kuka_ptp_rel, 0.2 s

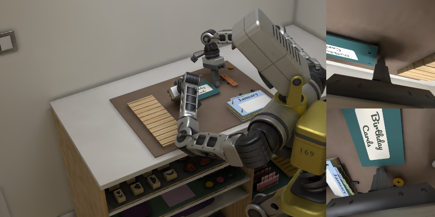R joints 99 41 -113 58 -61 93 -52, 502 -314 25, -30 17 -94, 86 -38 -34, 0. L joints 62 -7 -58 67 27 -72 35, 589 -125 26, 58 -29 -76, 42 91 -3, 0. Torso joints 312. Base. Camera -407 1191 1172, 51 -63 -59, -80 -60 -5

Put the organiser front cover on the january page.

R: PTP_REL {A1 -0.32, A2 -1.00, A3 0.21, A4 -0.71, A5 0.17, A6 -0.06, A7 0.31}
L: PTP_REL {A1 0.00, A2 -0.92, A3 -0.28, A4 -0.68, A5 -0.48, A6 0.11, A7 0.46}
